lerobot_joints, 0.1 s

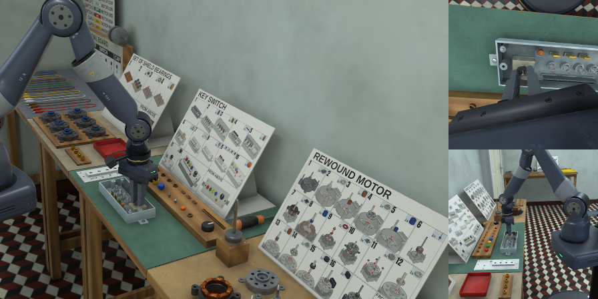R joints 41 44 99 0 37 -47, 371 -269 42, 0 0 -100, -11 99 0, 16. Torso joints 512. Base. Camera -453 -1259 747, 71 59 -38, 66 -75 8
{"j1.pos": 40.8, "j2.pos": 43.6, "j3.pos": 99.0, "j4.pos": -0.2, "j5.pos": 37.3, "j6.pos": -46.7, "grip.pos": 14, "t1.pos": 511.5, "forward.pos": 0.0, "left.pos": 0.0, "turn_left.pos": 0.0}

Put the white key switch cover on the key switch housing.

{"j1.pos": 40.6, "j2.pos": 41.9, "j3.pos": 99.0, "j4.pos": -0.2, "j5.pos": 39.0, "j6.pos": -46.3, "grip.pos": 14, "t1.pos": 511.6, "forward.pos": -0.2, "left.pos": -0.2, "turn_left.pos": 0.0}
